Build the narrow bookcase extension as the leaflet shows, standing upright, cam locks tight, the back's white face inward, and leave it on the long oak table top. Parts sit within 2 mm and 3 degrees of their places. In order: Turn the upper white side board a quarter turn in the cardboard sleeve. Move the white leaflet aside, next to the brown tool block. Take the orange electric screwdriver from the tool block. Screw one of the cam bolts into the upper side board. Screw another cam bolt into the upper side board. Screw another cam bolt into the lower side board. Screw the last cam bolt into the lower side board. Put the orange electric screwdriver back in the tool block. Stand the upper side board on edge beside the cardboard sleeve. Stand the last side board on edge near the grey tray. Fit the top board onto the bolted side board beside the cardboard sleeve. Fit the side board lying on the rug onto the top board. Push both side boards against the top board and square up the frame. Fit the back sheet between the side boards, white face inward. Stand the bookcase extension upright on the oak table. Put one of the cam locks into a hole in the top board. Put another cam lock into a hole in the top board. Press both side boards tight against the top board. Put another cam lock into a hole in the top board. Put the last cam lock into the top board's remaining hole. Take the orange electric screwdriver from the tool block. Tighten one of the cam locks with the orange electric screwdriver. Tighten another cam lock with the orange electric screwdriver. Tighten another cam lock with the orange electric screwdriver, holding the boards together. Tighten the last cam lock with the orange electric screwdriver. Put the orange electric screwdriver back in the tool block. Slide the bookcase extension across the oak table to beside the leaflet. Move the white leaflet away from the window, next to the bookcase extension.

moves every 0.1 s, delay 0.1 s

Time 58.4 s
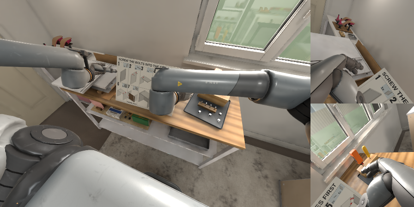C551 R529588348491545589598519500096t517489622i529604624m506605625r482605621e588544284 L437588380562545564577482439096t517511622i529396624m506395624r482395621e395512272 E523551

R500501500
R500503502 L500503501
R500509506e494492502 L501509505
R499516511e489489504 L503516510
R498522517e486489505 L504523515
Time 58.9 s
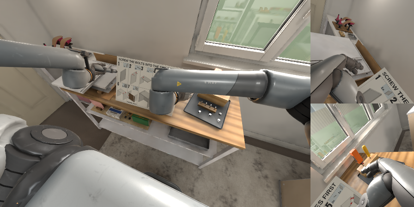C551 R529590349491545589598519500096t517489622i529604624m506605625r482605621e586543285 L437589382562545564577482439096t517511622i529396624m506395624r482395621e395513274 E523551

R499526521e482490506 L503527518
R499526521e483496506 L504527518
R499523517 L504523516
R500518512 L503517511
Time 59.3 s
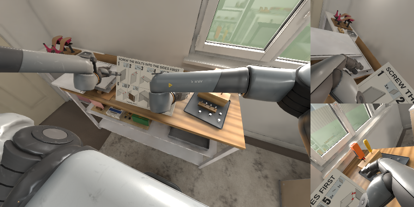C551 R529600357491545589598519500096t517489622i529604624m506605625r482605621e579540287 L439599388562545564577481439096t517511622i529396624m506395624r482395621e392523283 E523551

R501512508 L503511506
L502505502
L500502500
hold
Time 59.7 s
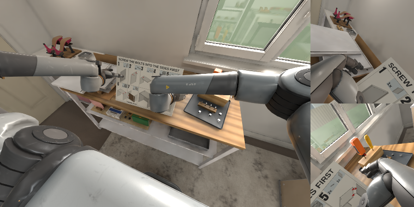C551 R528605361491545589598519500096t517489622i529604624m506605625r482605621e577543288 L440604392562545564577482439096t517511622i529396624m506395624r482395621e392528288 E523551

R500501500
L500501500500501500500
hold
R499501500
